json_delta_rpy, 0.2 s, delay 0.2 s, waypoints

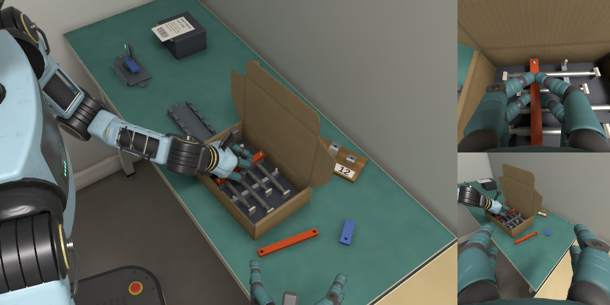R 424 -340 1086, 52 77 -38, 85 -52 10, 112, tips 19 -66 131, 19 66 131, -19 66 131, -19 -66 131. L 495 74 857, 70 24 -67, 28 -96 -6, 0, tips 18 8 130, 19 -5 130, -19 -11 131, -19 17 131. Base. Camera 232 -585 1777, 20 59 -78, 94 -33 -1

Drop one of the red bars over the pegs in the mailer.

{"right": {"position": {"x": 0.0, "y": 0.1, "z": 0.0}, "rotation": {"roll": -0.1, "pitch": 0.0, "yaw": 0.0}}, "left": {"position": {"x": -0.3, "y": 0.3, "z": 1.8}, "rotation": {"roll": 0.0, "pitch": 0.0, "yaw": 0.4}, "grip": 0.26, "thumb": {"thumb_x": 0.0, "thumb_y": 14.7, "thumb_z": 1.4}, "index": {"index_x": 0.0, "index_y": -17.3, "index_z": 1.0}, "middle": {"middle_x": 0.0, "middle_y": -10.4, "middle_z": 0.0}, "ring": {"ring_x": 0.0, "ring_y": 4.1, "ring_z": 0.0}}, "base": {"forward": 0.9, "left": -0.6, "turn_left": 0.0}}
